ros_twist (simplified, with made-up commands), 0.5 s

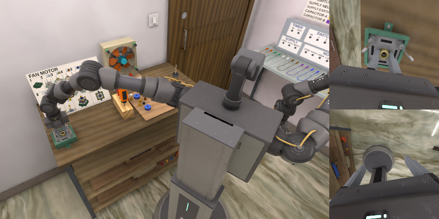R 342 -180 914, 0 0 -100, 0 -100 0, 110. L -285 758 877, 0 1 -100, 93 -38 0, 25. Base. Camera -587 -133 1762, 61 42 -67, 58 -81 2

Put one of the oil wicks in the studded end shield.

right_twist: {linear: {x: 0.000, y: 0.000, z: 0.000}, angular: {x: 0.00, y: 0.00, z: 0.00}}
right_gripper: {position: 0.110}
left_twist: {linear: {x: 0.001, y: 0.001, z: -0.005}, angular: {x: 0.00, y: 0.00, z: 0.00}}
left_gripper: {position: 0.022}
cmd_vel: {linear: {x: 0.000, y: 0.000}, angular: {z: 0.000}}
